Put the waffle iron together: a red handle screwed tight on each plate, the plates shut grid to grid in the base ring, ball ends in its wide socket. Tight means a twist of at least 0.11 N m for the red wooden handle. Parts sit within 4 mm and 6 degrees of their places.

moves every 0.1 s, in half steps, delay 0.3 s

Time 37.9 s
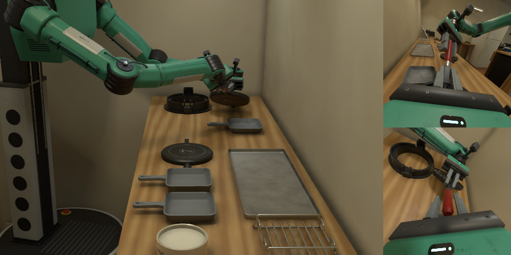C518 R535618742522553582576438520036e444586646 L541622755474504404404501526016e462606817

R497496497486466447500
R496496499494486479500
hold
hold
R497498497500500500464
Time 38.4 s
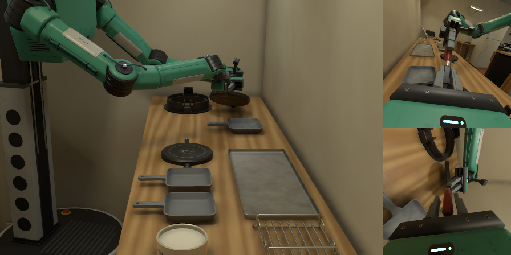C518 R536617742523553582503415553036e443587647 L541622755474504404404501526016e462605817

hold
hold
hold
R496498499500504506500
R494498498509524537500
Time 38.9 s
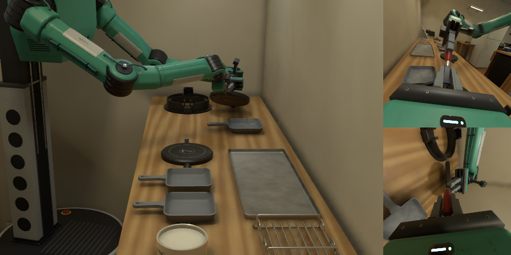C518 R536617742522553582501416554020e444587647 L541622755474504404404501526016e462606817

R495498496518544567500
R495500496523554585500
R497498497524556588500
R494498498524556588500
R494498498523556590500
